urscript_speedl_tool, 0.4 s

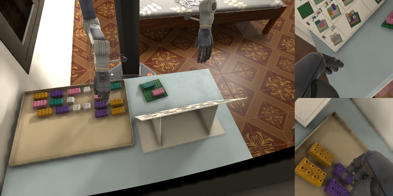R -184 762 508, -17 99 -4, 18 0 -98, 23, tips 15 21 124, 15 73 125, 6 44 74, -10 40 66, -22 39 59. L 311 704 768, 0 100 0, -3 0 100, 96, tips 15 12 123, 21 -106 124, 4 -106 125, -12 -107 122, -28 -104 102. Base. Camera 836, 3 84 55, 100 -4 0

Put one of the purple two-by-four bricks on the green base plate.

speedl(in_tool([-0.094, 0.037, 0.048, 0.02, -0.08, 0.06]), a=5) # right
rq_move(196) # right
set_thumb([0.000, 0.000, 0.000]) # right
set_index([0.000, 0.000, 0.000]) # right
set_middle([0.000, 0.000, 0.000]) # right
set_ring([0.000, 0.000, 0.000]) # right
set_little([0.000, 0.000, 0.000]) # right
speedl(in_tool([0.000, 0.000, 0.000, 0.00, 0.00, 0.00]), a=5) # left
rq_move(0) # left
set_thumb([0.000, 0.000, 0.000]) # left
set_index([0.000, 0.000, 0.000]) # left
set_middle([0.000, 0.000, 0.000]) # left
set_ring([0.000, 0.000, 0.000]) # left
set_little([0.000, 0.000, 0.000]) # left
set_base([0.000, 0.000, 0.000])
